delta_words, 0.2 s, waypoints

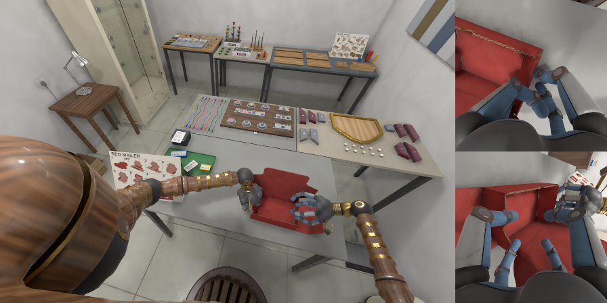R 368 919 375, -79 57 25, -20 -61 76, 79, tips 0 -49 179, 49 0 179, 0 50 179, -50 1 179. L 144 972 419, 23 97 -7, -68 11 -73, 54, tips 0 18 179, -26 0 113, 1 -56 178, -26 1 179. Base. Camera 1030, 0 76 64, 100 0 0

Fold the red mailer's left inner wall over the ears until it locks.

R left 2 down 11 near 1 tipleft 1 open 18t500484503i501500500m500500500r481491502 L left 2 down 5 away 3 tipnear 2 ccw 7 tipleft 1 close 2t500499500i500500500m499498501r499499500 B500500500
